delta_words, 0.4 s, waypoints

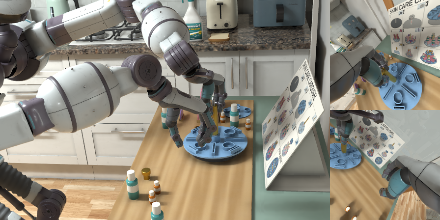R 18 608 1094, -1 100 0, 99 1 14, 38, tips 21 29 153, 34 87 155, 9 87 155. L 107 657 1381, 3 100 4, -62 5 -79, 15, tips 20 -39 153, 34 -75 154, 8 -75 154. Base. Camera 821, -4 42 90, 100 8 0

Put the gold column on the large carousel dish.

R up 1 away 1t500500500i500500500 L right 1 up 1 away 2 tipaway 1 cw 48 tipleft 2 close 15t502478493i498511497m500510496 B500500500
